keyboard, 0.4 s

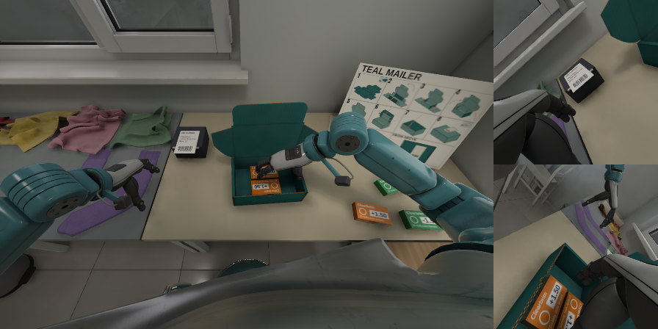R 100 436 257, 0 99 12, -100 -1 7, 96, tips 15 -15 122, 21 108 123, 4 109 124. L -282 427 213, 5 100 0, 1 0 -100, 96, tips 16 12 123, 21 -106 124, 4 -106 125. Base. Head -13 56. Camera 543, 0 83 56, 100 0 0

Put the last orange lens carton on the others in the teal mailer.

R> d51 r2 w4 k2 e16 j1
